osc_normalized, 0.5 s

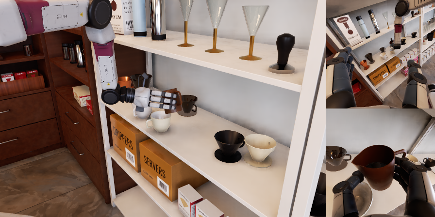R 544 -580 147, 29 -93 -23, -87 -35 33, 59, tips 0 -43 145, 23 33 147, 0 34 147, -23 36 146. L 460 119 404, 30 -95 -8, -88 -24 -41, 126, tips 0 76 145, 23 -74 147, 0 -74 147, -23 -74 147. Camera -433 -729 535, 91 17 -39, 17 -99 -2

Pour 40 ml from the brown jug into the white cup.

[0.387, 0.442, -0.037, -0.240, 0.236, 0.002, 0.29, 0.000, 0.000, 0.000, 0.000, 0.000, 0.000, 0.000, 0.000, 0.000, 0.000, 0.000, 0.000, 0.000, 0.001, 0.000, 0.000, 0.000, 0.000, -1.00, 0.000, 0.000, 0.000, 0.000, 0.000, 0.000, 0.000, 0.000, 0.000, 0.000, 0.000, 0.000]
